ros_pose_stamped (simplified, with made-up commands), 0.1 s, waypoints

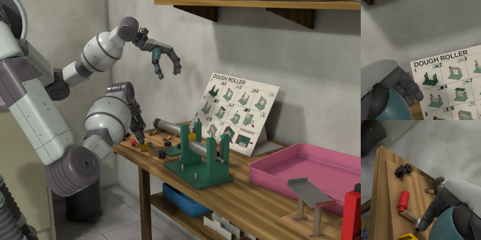R 541 53 873, 35 -9 -93, 36 93 4, 18, tips 21 31 153, 23 85 155, 9 54 93. L 721 205 1098, 21 -27 -94, -93 -36 -10, 72, tips 21 -12 153, 29 -104 154, 6 -105 154. Camera 60 -1564 1433, 36 89 -28, 93 -38 -1
right_pose: {position: {x: 0.5406, y: 0.0530, z: 0.8726}, orientation: {x: 0.185, y: 0.966, z: -0.013, w: 0.181}}
right_gripper: {position: 0.0181}
right_thumb: {thumb_x: 0.0215, thumb_y: 0.0308, thumb_z: 0.1531}
right_index: {index_x: 0.0230, index_y: 0.0846, index_z: 0.1550}
right_middle: {middle_x: 0.0087, middle_y: 0.0542, middle_z: 0.0926}
left_pose: {position: {x: 0.7207, y: 0.2048, z: 1.0979}, orientation: {x: 0.807, y: -0.564, z: 0.167, w: 0.054}}
left_gripper: {position: 0.0720}
left_thumb: {thumb_x: 0.0209, thumb_y: -0.0119, thumb_z: 0.1528}
left_index: {index_x: 0.0294, index_y: -0.1038, index_z: 0.1542}
left_middle: {middle_x: 0.0056, middle_y: -0.1048, middle_z: 0.1541}

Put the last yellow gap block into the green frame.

right_pose: {position: {x: 0.5469, y: 0.0526, z: 0.8506}, orientation: {x: 0.183, y: 0.965, z: -0.011, w: 0.185}}
right_gripper: {position: 0.0085}
right_thumb: {thumb_x: 0.0215, thumb_y: 0.0366, thumb_z: 0.1531}
right_index: {index_x: 0.0240, index_y: 0.0747, index_z: 0.1551}
right_middle: {middle_x: 0.0087, middle_y: 0.0544, middle_z: 0.0928}
left_pose: {position: {x: 0.7202, y: 0.2043, z: 1.0981}, orientation: {x: 0.807, y: -0.564, z: 0.167, w: 0.054}}
left_gripper: {position: 0.0721}
left_thumb: {thumb_x: 0.0210, thumb_y: -0.0122, thumb_z: 0.1528}
left_index: {index_x: 0.0293, index_y: -0.1034, index_z: 0.1542}
left_middle: {middle_x: 0.0057, middle_y: -0.1050, middle_z: 0.1541}
